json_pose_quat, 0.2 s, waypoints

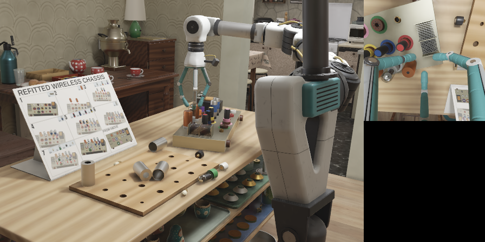R 644 -354 160, 0 -1 -100, 28 96 0, 39, tips 0 -26 199, 22 13 199, -22 13 199. Base. Camera -368 847 548, 64 -72 -28, -74 -67 3
{"arm": {"position": [0.644, -0.354, 0.160], "rotation": [0.001, 0.141, 0.990, -0.003], "gripper": 0.039, "thumb": [0.000, -0.026, 0.199], "index": [0.022, 0.013, 0.199], "middle": [-0.022, 0.013, 0.199]}, "base": [0.000, 0.000, 0.000]}

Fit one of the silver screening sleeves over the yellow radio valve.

{"arm": {"position": [0.636, -0.267, 0.157], "rotation": [0.001, 0.015, 1.000, 0.002], "gripper": 0.042, "thumb": [0.000, -0.027, 0.199], "index": [0.024, 0.014, 0.199], "middle": [-0.023, 0.014, 0.199]}}
